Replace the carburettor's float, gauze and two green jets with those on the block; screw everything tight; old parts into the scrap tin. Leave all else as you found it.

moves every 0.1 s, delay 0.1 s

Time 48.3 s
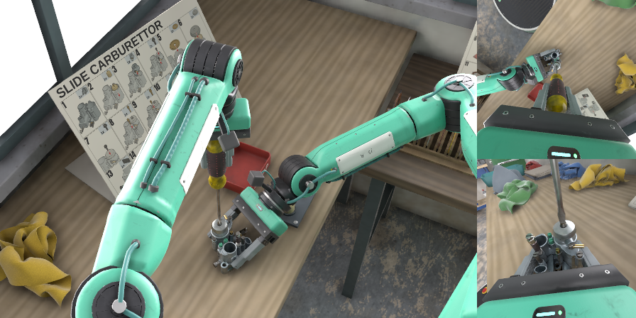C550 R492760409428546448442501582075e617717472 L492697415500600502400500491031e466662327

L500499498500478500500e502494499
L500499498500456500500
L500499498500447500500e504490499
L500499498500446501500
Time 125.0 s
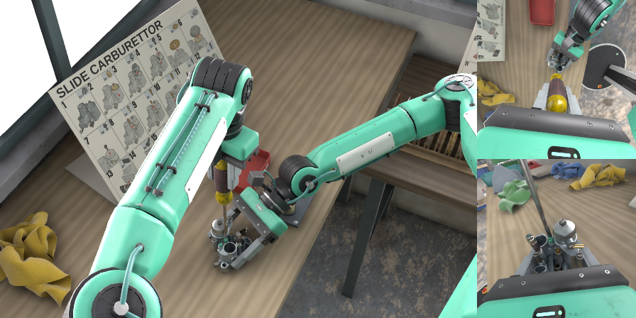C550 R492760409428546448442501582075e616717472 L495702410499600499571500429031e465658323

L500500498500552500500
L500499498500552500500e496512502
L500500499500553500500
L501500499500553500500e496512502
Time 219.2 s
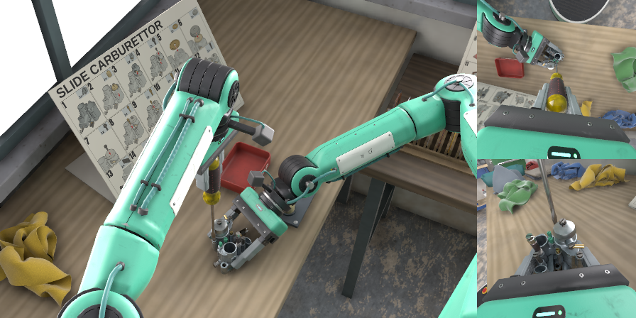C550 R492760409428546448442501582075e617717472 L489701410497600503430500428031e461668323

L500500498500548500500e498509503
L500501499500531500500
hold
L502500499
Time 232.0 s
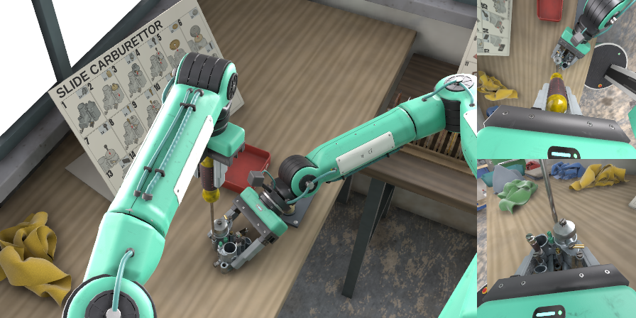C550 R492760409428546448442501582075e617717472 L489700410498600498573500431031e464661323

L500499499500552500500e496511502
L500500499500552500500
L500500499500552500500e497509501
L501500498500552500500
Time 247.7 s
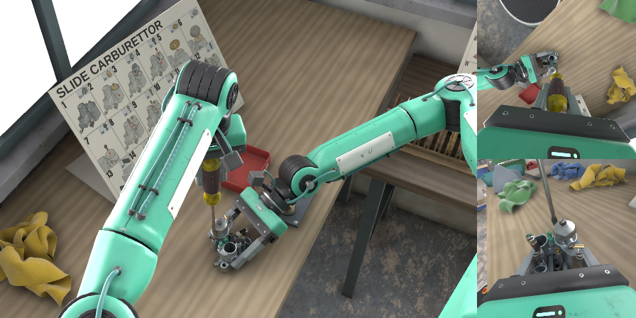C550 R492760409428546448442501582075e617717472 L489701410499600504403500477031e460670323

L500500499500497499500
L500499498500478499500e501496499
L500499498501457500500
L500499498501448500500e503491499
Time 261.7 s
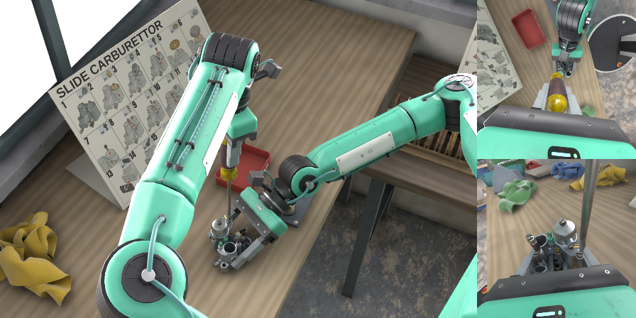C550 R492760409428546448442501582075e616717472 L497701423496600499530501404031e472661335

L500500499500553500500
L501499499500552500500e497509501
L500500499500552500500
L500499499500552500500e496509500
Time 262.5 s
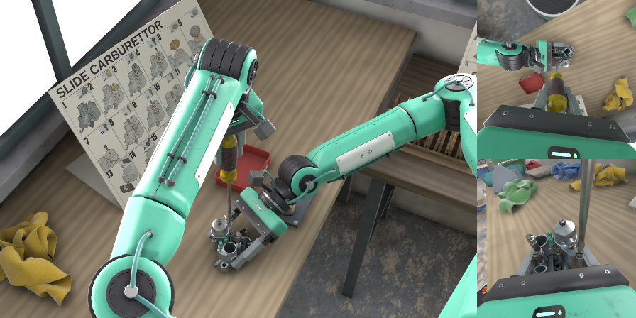C550 R492760409428546448442501582075e616717472 L496701423499600504404500471031e469669335

L501500499500531500500e499506501
L501501498
L501500498
L502499499
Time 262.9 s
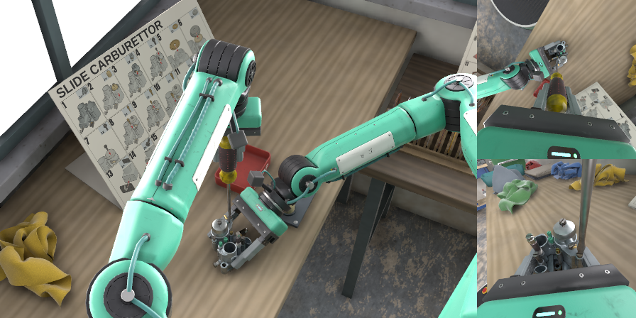C550 R492760409428546448442502582075e616717472 L497702423500600505400500498031e468670335

L503499500
L503500500
L501500499
L500501498
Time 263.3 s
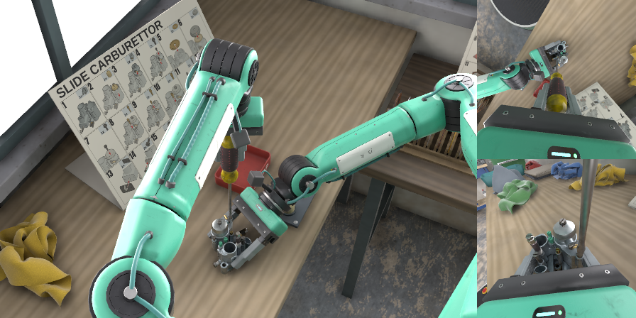C550 R492760409428546449443501582075e616717472 L497702424499600504400499498031e469670336

hold
L500500498
L500500498500501499500
hold
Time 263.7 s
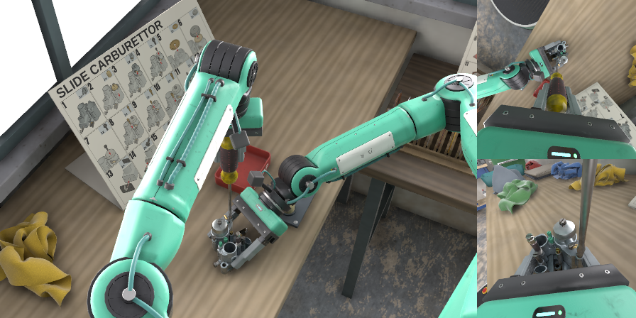C550 R492760409428546448442502582075e616717472 L497702423500600505400500499031e468670335

hold
L500499498500477499500
L499499498500455499500e503492501
L500499498500447500500
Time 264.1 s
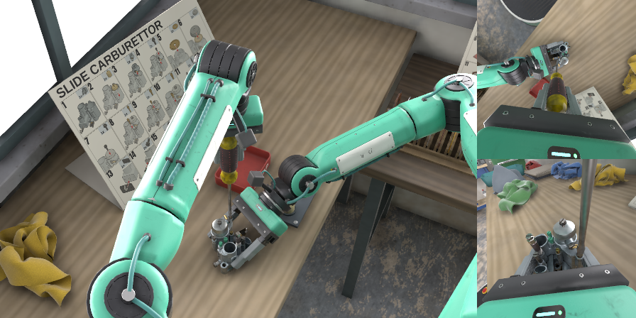C550 R492760409428546448442502582075e616717472 L497702423499600504406500466031e469669335

L500499498500447500500
L500499498500446500500e504493501
L500499498500446500500
L500499498500446500500
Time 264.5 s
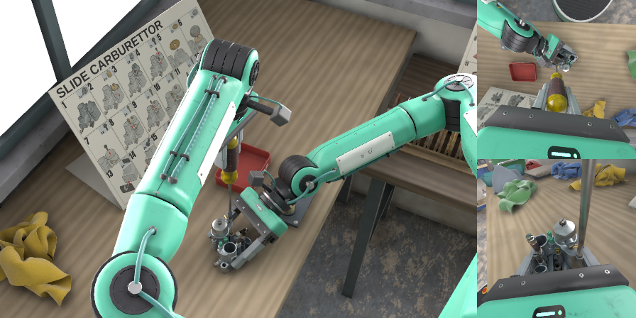C550 R492760409428546448442502582075e616717472 L497702423496600502459500409031e470665335

L500499498501446500500e504493501
L500499497501447500500
L501499498500447500500e505492501
L500499498500446500500
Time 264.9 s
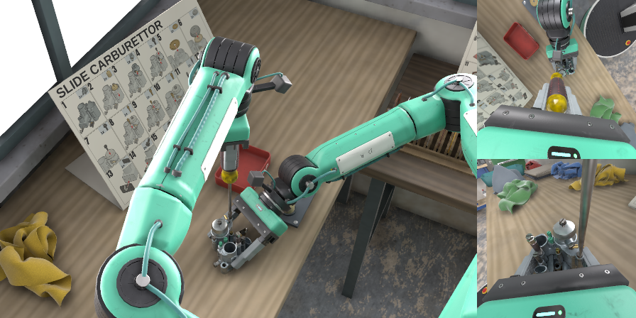C550 R492760409428546448442502582075e616717472 L497702423496600499537500407031e472662335

L501499498500446500500e505493501
L501499498501447500500
L501499498500447500500e505493501
L501499498500446500500
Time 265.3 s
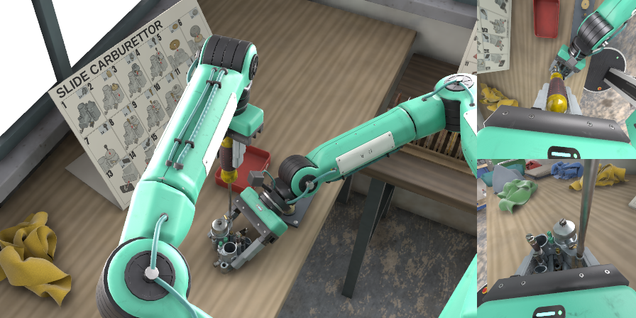C550 R492760409428546448442502582075e616717472 L497702423499600496593500463031e474658335

L501498498500450500500
L500495499500472500500
L500493499500500500500e503497501
L500494498500526501500e502500503
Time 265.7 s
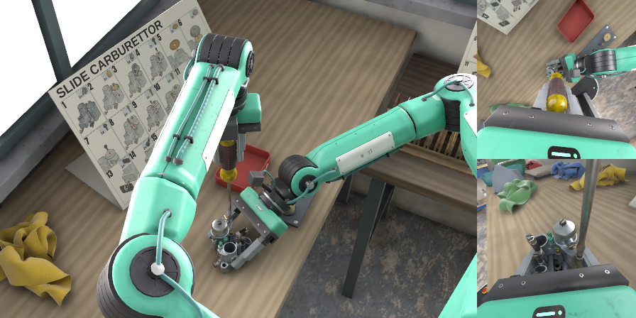C550 R492760409428546448442502582075e616717472 L497701423501600496600500503031e475656334

L500496498500543500500e499506503
L500499499500551500500e497510503
L500499499500552500500
L500499498500552500500e497509502
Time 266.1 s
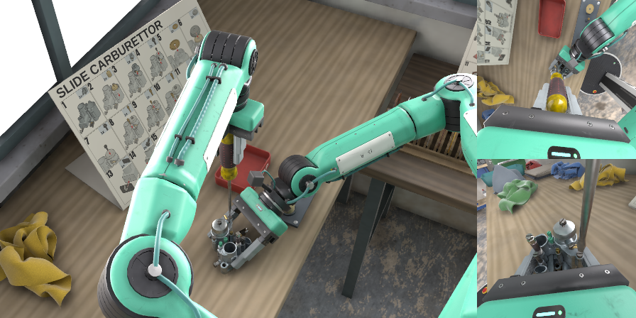C550 R492760409428546448442501582075e616717472 L497701423498600497578500437031e473659335

L499499498500552500500
L500499499500553500500e496510500
L500499499500553500500
L500499499500552500500e496508499
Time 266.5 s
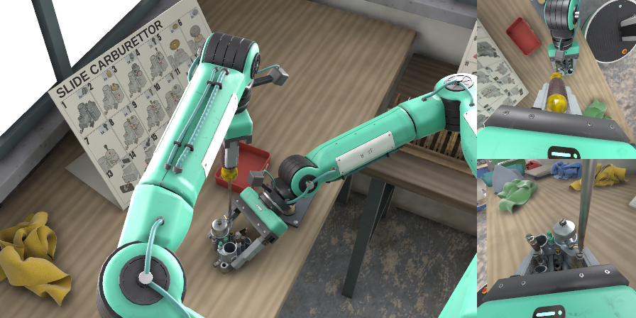C550 R492760409428546448442501582075e616717472 L497701423496600500510500400031e472663335

L500500499500552500500
L500499499501552500500
L501500499500553500500e496509499
L501500499500553500500
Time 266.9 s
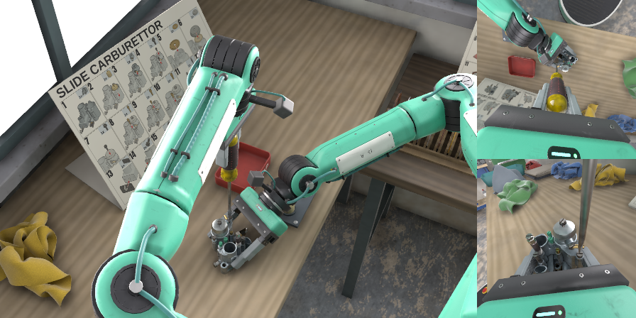C550 R492760409428546448442502582075e616717472 L496701423497600503437500423031e470666335

L501500499500553500500
L500500498500552500500e497509501
L500500498500548500500
L501500498500531500500
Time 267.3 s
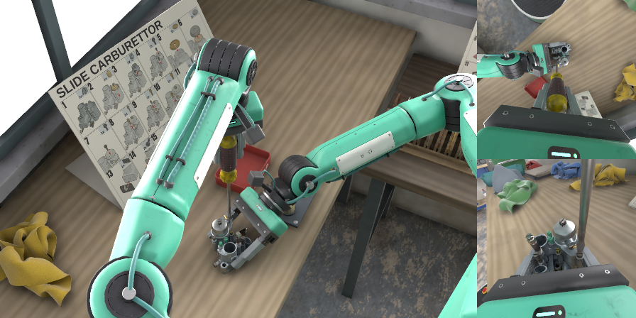C550 R492760409428546448442501582075e616717472 L496701423499600505401500488031e468670335

L501500499
L502499499
L503499499500500500500
L503499500
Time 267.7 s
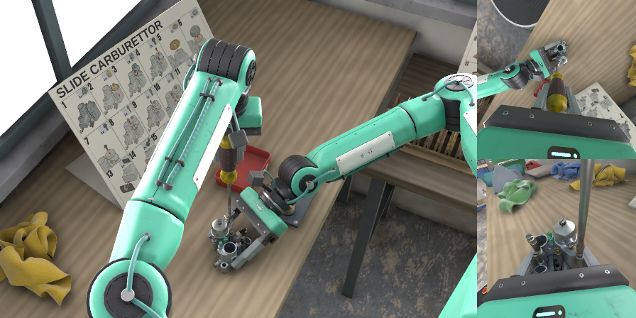C550 R492760409428546448442501582075e616717472 L497702423500600504400500498031e468671335

L502500500
L501500499
L499501498
hold
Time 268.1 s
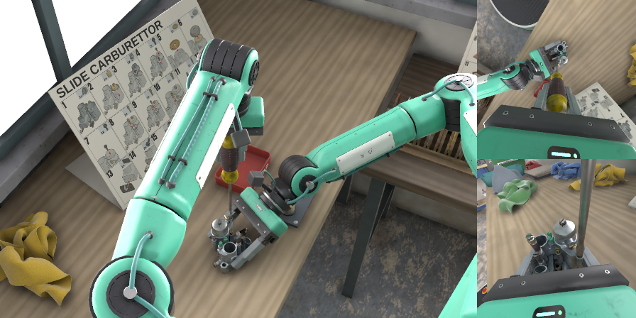C550 R492760409428546448443502582075e616717472 L497702423499600504400499498031e469671336

hold
hold
L500499498500478500500e501496498
L499499498501455500500
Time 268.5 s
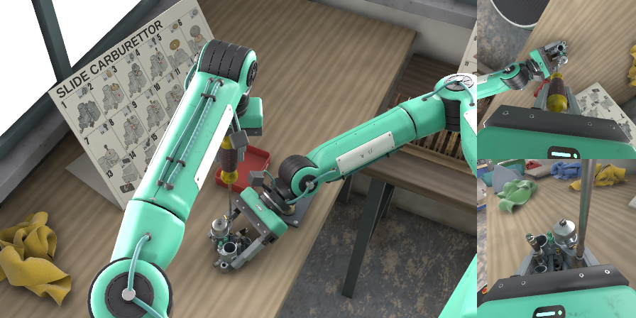C550 R492760409428546448442502582075e616717472 L497702423499600504401500486031e469670335

L499499498501447500500
L500499498500447500500e504492501
L500499498500446500500
L500499498500446500500e505491501
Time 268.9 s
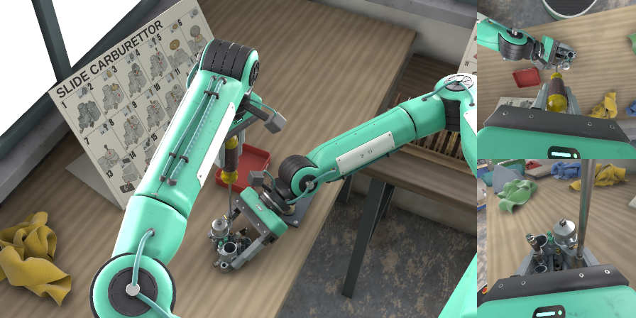C550 R492760409428546448442502582075e616717472 L497702423497600503442500419031e470667335

L500499498501447500500
L501499498501447500500
L500499498500446500500e505494502
L500499498500446500500
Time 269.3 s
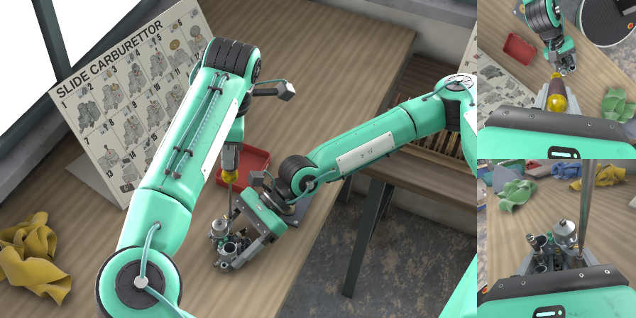C550 R492760409428546448442502582075e616717472 L497702423496600499518500402031e472663335

L500499498501446500500e504493501
L501499498501446500500
L501499498501446500500e504493501
L501499499500447500500
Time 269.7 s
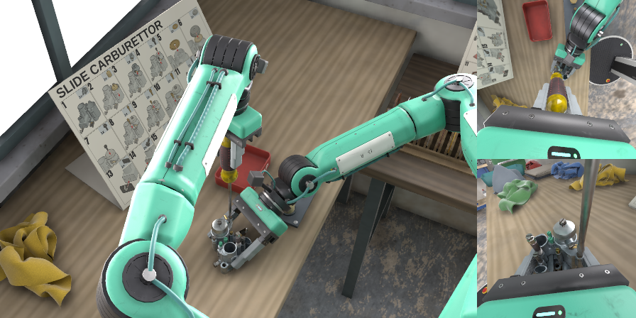C550 R492760409428546448442502582075e616717472 L497702423498600497584500445031e473660335

L501499499500447500500e504493500
L501498498501451500500
L500495498501472500500
L500493498500499500500
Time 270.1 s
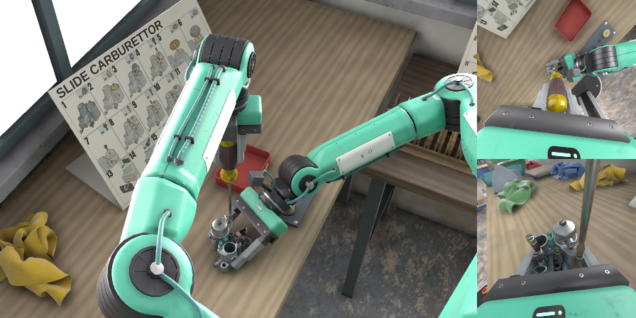C550 R492760409428546448442501582075e616717472 L497702423501600496600500506031e474657334

L500494499500525500500
L500497499500544500500e500506503
L500499498500551500500
L500499498500552501500
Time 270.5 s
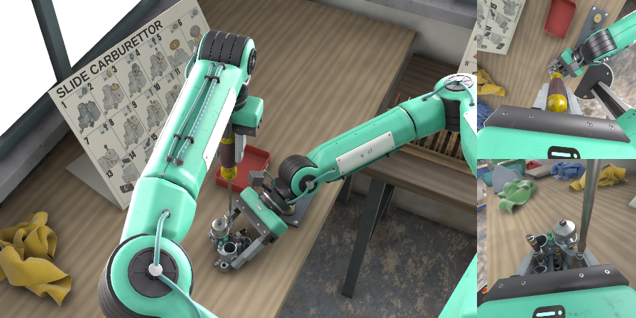C550 R492760409428546448442501582075e616717472 L497701423498600497588500453031e474659335

L499499499500552500500e497509502
L499498499500552500500
L500498499500552500500e497507500
L500499499500553500500
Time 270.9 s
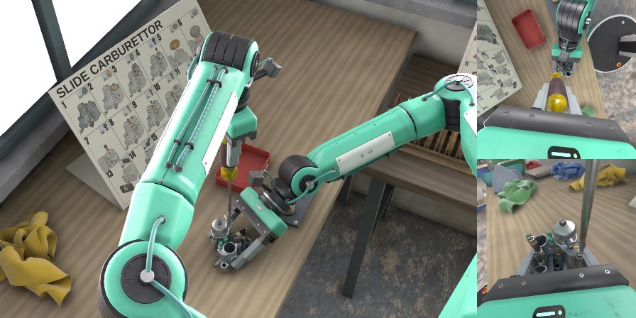C550 R492760409428546448442502582075e616717472 L496700423496600499530500405031e472662335

L501499499500553500500
L500500498500552500500e496509500
L500500498500552500500
L500500499500552500500e496509499
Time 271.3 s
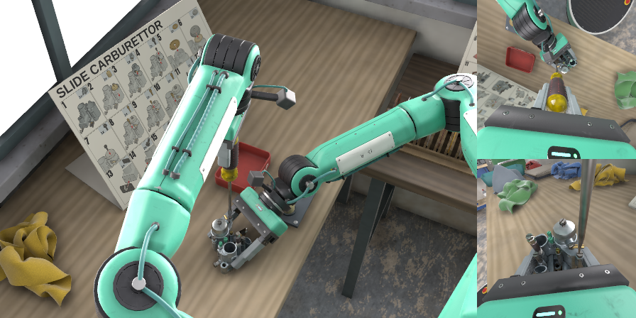C550 R492760409428546448442501582075e616717472 L496701423496600502453500412031e470666335

L501500499500553500500
L501500499500553500500e497509500
L501500498500552500500
L501500498500549499500
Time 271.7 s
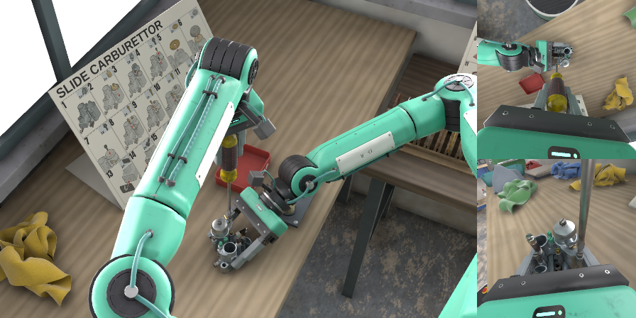C550 R492760409428546448442501582075e616717472 L497701423498600504404500471031e469669335

L501500499500531499500
L500500499
L501500499e501498501
L502499499
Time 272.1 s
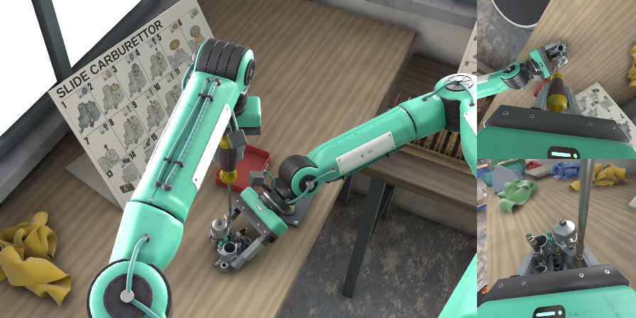C550 R492760409428546448442501582075e616717472 L497702423501600504400501498031e468671335

L503498499
L503499499500501500500
L502500499
L500501498
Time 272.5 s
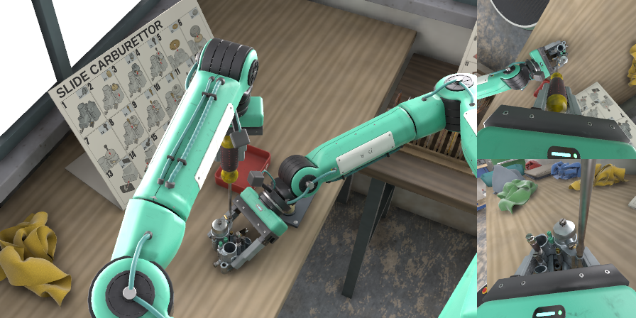C550 R492760409428546449443501582075e616717472 L497702423499600504400499499031e469670336

hold
hold
hold
L500499498501477500500
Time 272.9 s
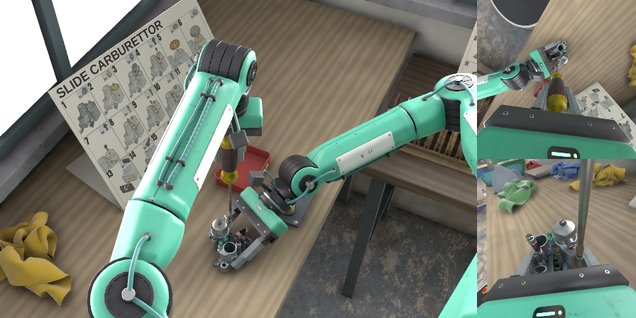C550 R492760409428546448442502582075e616717472 L497702423500600504400500499031e468671335

L499499498501455500500e502495500
L499499498500447499500
L499499499500447500500e504492501
L500499499500446500500
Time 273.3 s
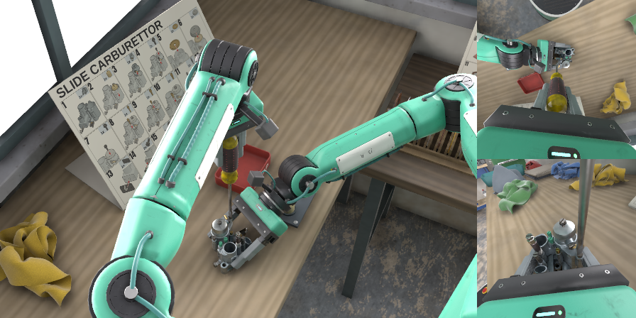C550 R492760409428546448442502582075e616717472 L497702423498600503426500432031e469668335

L500499498501446500500
L500499498501447501500e505492501
L500499498501447500500
L500499498500446500500e505493502
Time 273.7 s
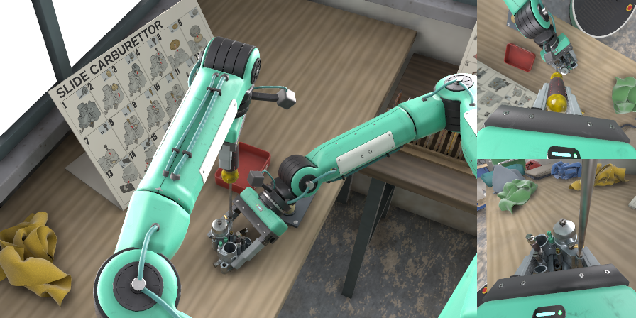C550 R492760409428546448442502582075e616717472 L497702423496600500498500400031e471665335

L500499498500446500500
L500499498500446501500e505493502
L501499498501447501500
L501499498501447501500e504493501
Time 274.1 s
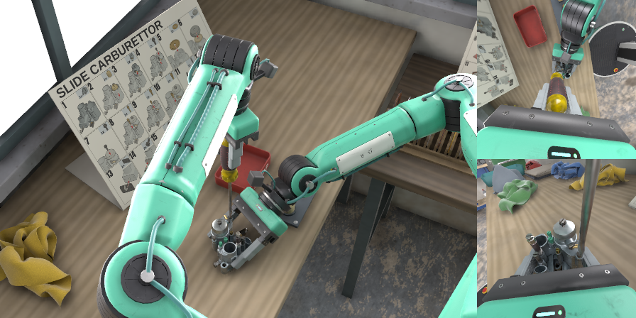C550 R492760409428546448442502582075e616717472 L497702423497600497571500429031e473661335

L500499498500446500500
L500499499500446500500e505492500
L500498499500451501500
L501495498501473501500
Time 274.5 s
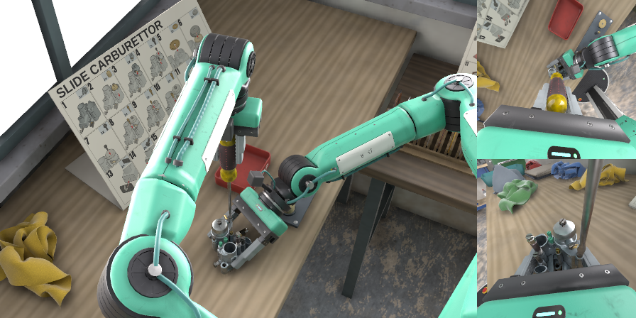C550 R492760409428547448442501582075e616717472 L497702423500600496600500500031e474658335

L500493498501499501500
L500494498500525500500
L500497499500544500500e499507504
L500499499500551500500
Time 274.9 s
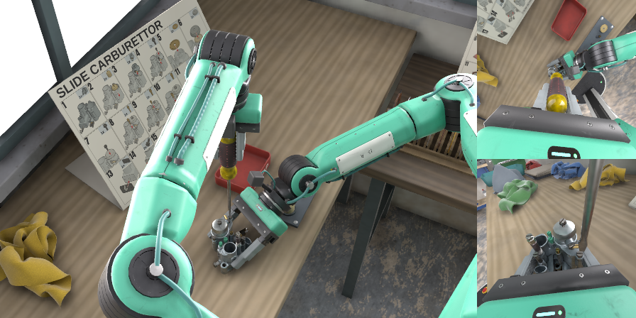C550 R492760409428547448442502582075e616717472 L497700423499600497596500471031e474658335

L500498498500552500500e498508502
L499499498500552500500
L499499498500553500500e497508502
L500499499500553500500
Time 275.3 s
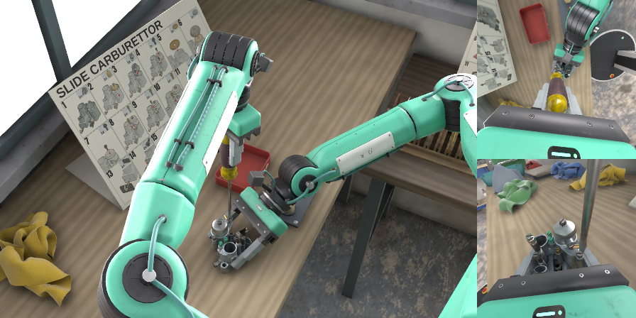C550 R492760409428547448442502582075e616717472 L496700423497600498547500412031e472662335

L501498499500552500500
L501499499500552500500e497508501
L500500499500553500500
L500500499500553500500e497508501
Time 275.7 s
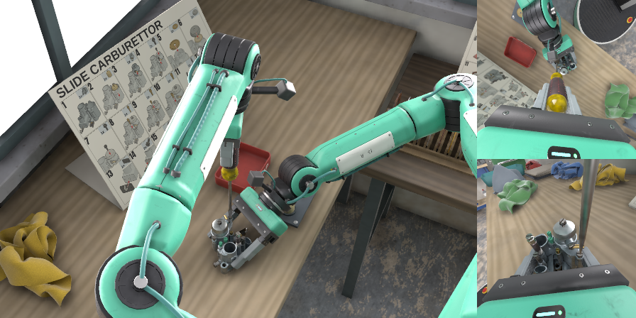C550 R492760409428547448442501582075e616717472 L497700423496600501471500404031e471665335

L500500499500552500500
L500500498500552500500
L500500498500553500500e496510499
L501500499500553500500
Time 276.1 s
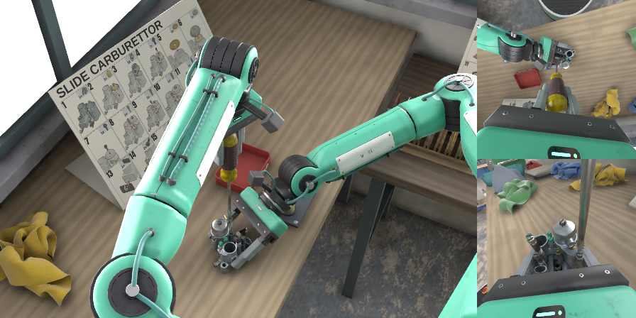C550 R492760409428547448442501582075e616717472 L496701423498600504412500453031e469669335

L502500499500548500500e499507502
L501500499500530500500
L500500498501511500500
L501500498
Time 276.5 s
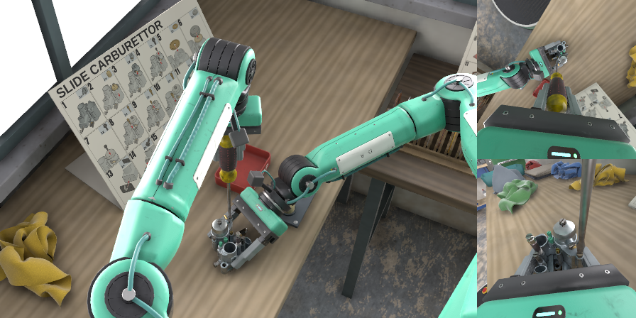C550 R492760409428547448442502582075e616717472 L497702423500600505400500498031e468671335

L502499499500500500500
L503499500
L503500500
L501500499
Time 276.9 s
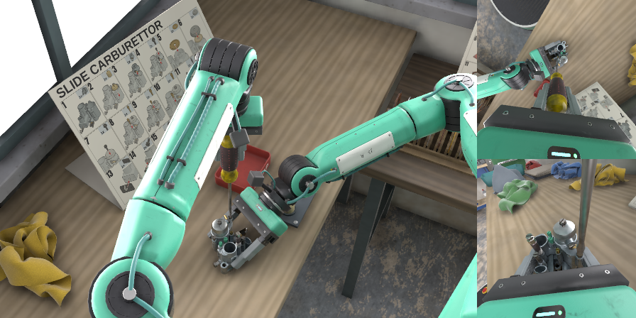C550 R492760409428547448442501582075e616717472 L497702424499600504400499498031e469671336

L499501498
hold
hold
hold
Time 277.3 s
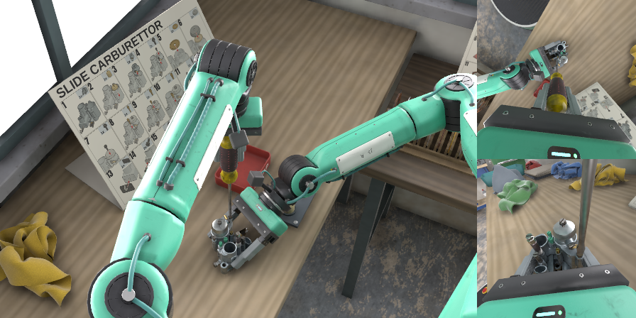C550 R492760409428547448442502582075e616717472 L497702423500600504400500498031e468671335

L500499498500478499500
L499499498500455499500e502494500
L500499498500447500500
L500499498500447500500
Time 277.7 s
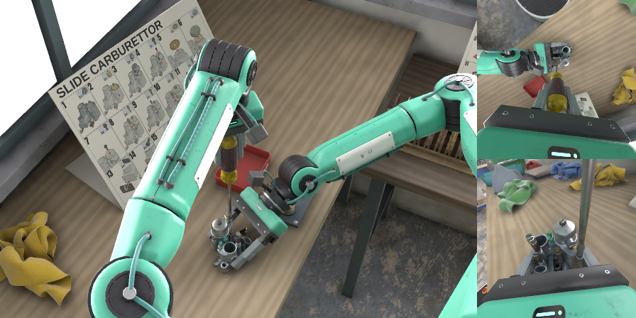C550 R492760409428546448442502582075e616717472 L497702423498600504415500448031e469669335

L500499498500447500500e504493501
L500499498501446500500
L501499497501446500500e504493502
L500499498501446500500
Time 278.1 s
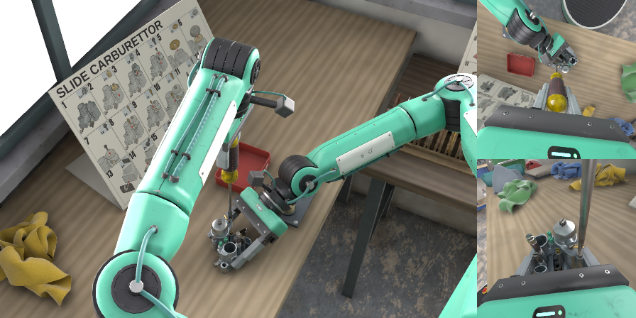C550 R492760409428547448442502582075e616717472 L497702423496600501478500402031e470665335

L500499498500446500500e505493502
L500499498500446500500
L501499498501447500500e504493501
L501499498501447500500
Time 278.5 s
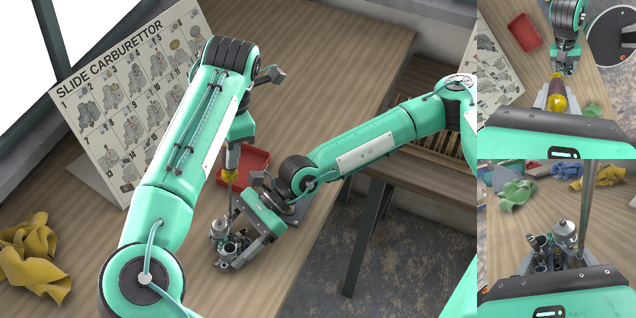C550 R492760409428547448442502582075e616717472 L497702423497600498555500417031e472662335

L501499498501446500500e504493501
L501499499500446500500
L501499499500446500500e504493500
L501498498501451500500
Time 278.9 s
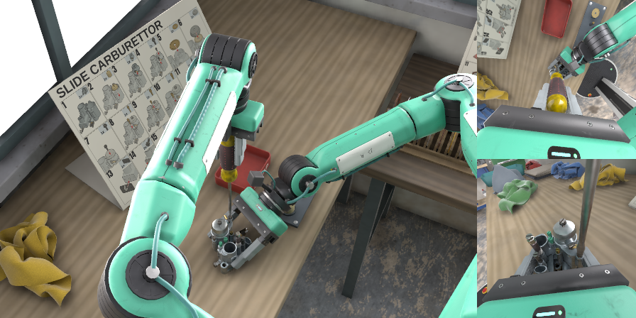C550 R492760409428547448442502582075e616717472 L497702423499600496598500483031e474659335

L500495498501473500500
L500493499501499500500
L500494499500525500500
L500497498500544500500e500506504
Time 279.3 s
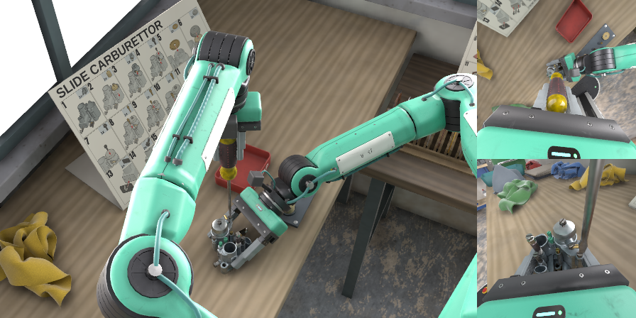C550 R492760409428547448442501582075e616717472 L497700423500600496600500490031e474658335

L499499498500551500500
L500498498500552501500
L500499499500553501500e498507502
L500499499500553500500
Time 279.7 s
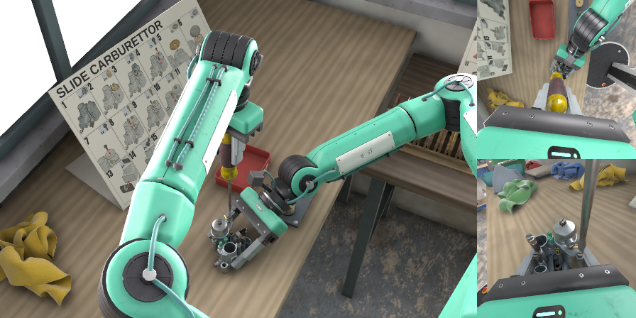C550 R492760409428546448442501582075e616717472 L497700423497600498564500423031e473661336

L500499499500552500500
L499499499500552500500e497508501
L500499499500552500500
L501499499500552500500
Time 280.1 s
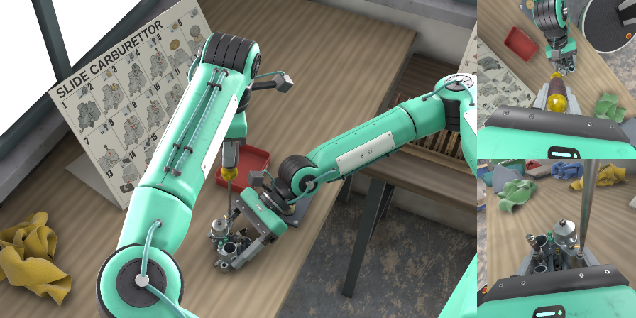C550 R492760409428547448442501582075e616717472 L497700423496600501490500400031e471664335

L500500498500553500500e496509500
L500500498500553500500
L500500499500552500500e497508500
L501500499500552500500
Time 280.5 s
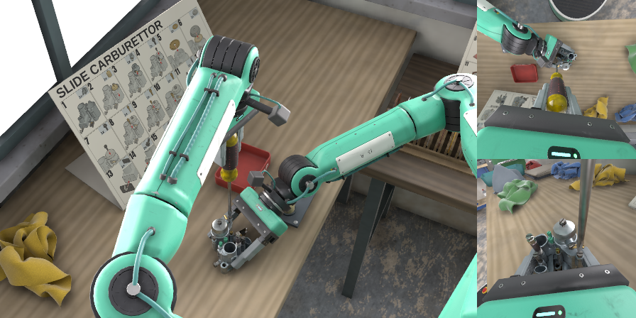C550 R492760409428547448442501582075e616717472 L496701423497600503423500437031e469668335

L501500499500552500500
L501500498500549500500e498508501
L500500498500531500500
L501500498500511500500
